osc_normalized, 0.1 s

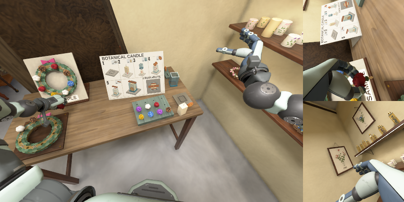R 554 -206 498, 80 60 0, 55 -74 39, 81, tips 13 -10 103, 18 89 104, 3 90 105, -11 90 102. L 472 566 141, 27 49 -83, -88 48 -1, 29, tips 12 -16 105, 21 -58 105, 5 -58 105, -9 -36 47. Base. Camera 130 9 674, 63 7 -77, 11 -99 0

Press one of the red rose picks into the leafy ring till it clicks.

[0.000, 0.002, 0.000, 0.000, 0.000, 0.000, -1.00, 0.000, 0.000, 0.000, 0.000, 0.000, 0.000, 0.000, 0.000, 0.000, 0.000, 0.000, 0.000, -0.051, 0.139, -0.018, 0.006, -0.006, 0.028, 0.65, 0.000, 0.000, 0.000, 0.000, 0.000, 0.000, 0.000, 0.000, 0.000, 0.000, 0.000, 0.000, 0.000, 0.000, 0.000]
